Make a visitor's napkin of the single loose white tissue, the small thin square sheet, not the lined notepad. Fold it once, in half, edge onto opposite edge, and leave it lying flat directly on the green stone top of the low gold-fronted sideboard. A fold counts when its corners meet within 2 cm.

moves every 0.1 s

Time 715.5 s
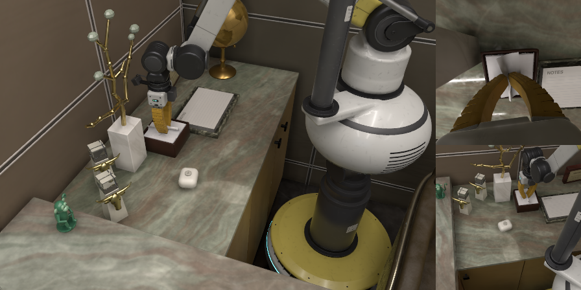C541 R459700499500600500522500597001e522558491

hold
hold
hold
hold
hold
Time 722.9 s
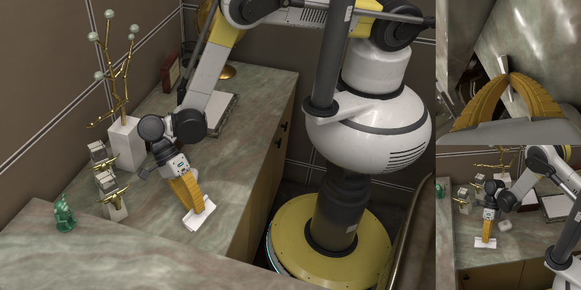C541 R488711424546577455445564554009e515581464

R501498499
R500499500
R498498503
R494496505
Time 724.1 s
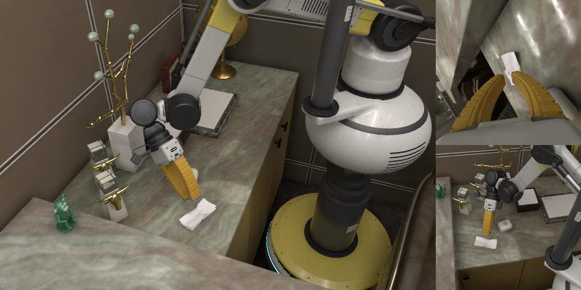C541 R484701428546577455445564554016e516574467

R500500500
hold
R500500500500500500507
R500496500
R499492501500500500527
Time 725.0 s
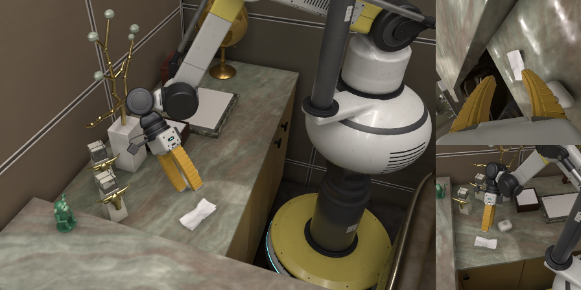C541 R482692429546577455445564554064e519566468

R498481502
R499489501
R499495501
hold
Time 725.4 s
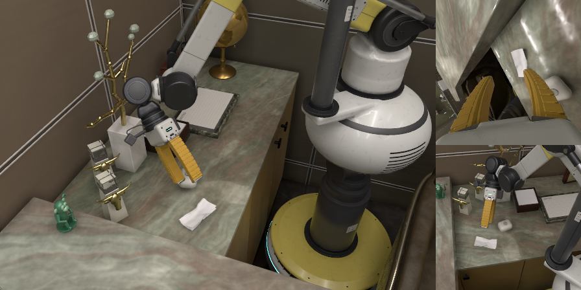C541 R482686430546577455445564554070e520562469

R500500500
hold
hold
hold
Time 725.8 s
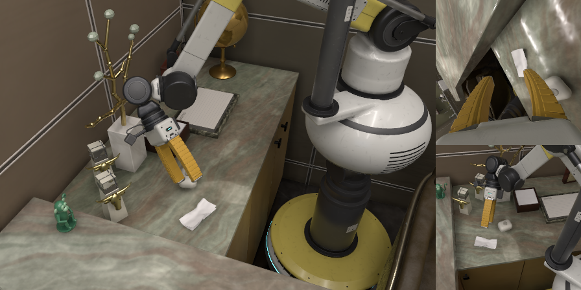C541 R482686430546577455445564554070e520562469

hold
hold
hold
hold
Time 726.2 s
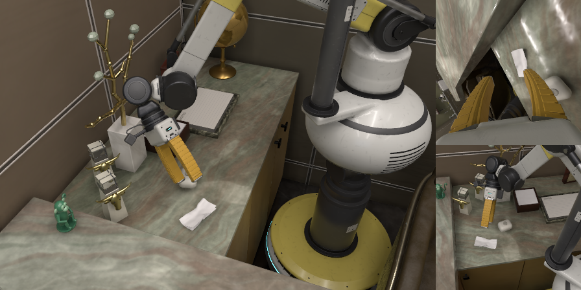C541 R482686430546577455445564554070e520562469

done
